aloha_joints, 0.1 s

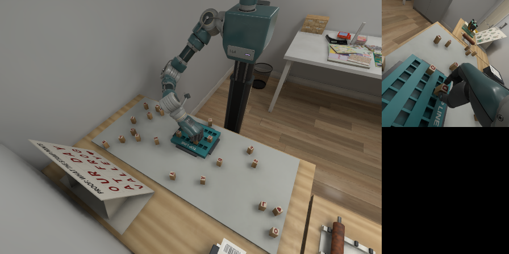R joints 37 29 -42 94 75 -77 -49, 493 -14 899, -1 5 -100, 2 100 5, 7, tips 15 31 124, 15 61 125, 7 45 63, -10 43 56, -22 42 51. Torso joints 765. Base. Camera 949 267 1572, -56 -38 -74, -52 85 -4
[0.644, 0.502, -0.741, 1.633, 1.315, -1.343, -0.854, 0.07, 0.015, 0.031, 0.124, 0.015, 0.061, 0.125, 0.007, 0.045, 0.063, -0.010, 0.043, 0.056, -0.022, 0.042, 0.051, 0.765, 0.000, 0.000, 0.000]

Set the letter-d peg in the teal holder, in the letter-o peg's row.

[0.635, 0.500, -0.737, 1.614, 1.328, -1.333, -0.880, 0.00, 0.016, 0.043, 0.121, 0.017, 0.051, 0.122, 0.007, 0.045, 0.063, -0.010, 0.044, 0.055, -0.022, 0.042, 0.051, 0.765, 0.000, 0.000, 0.000]
